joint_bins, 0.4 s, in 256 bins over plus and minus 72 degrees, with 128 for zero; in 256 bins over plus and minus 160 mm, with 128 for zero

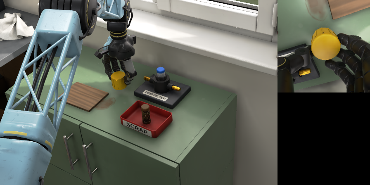R joints -23 63 4 59 -1 55 -45, 860 385 872, 2 5 -100, 33 94 6, 35, tips 0 -28 175, 30 33 179, 0 30 178, -30 14 174. Torso joints 531. Camera -160 -536 1815, 61 51 -60, 58 -81 -9

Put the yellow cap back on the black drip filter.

138 122 139 121 120 143 84 33 128 128 128 128 128 128 128 128 128 128 128 128 128
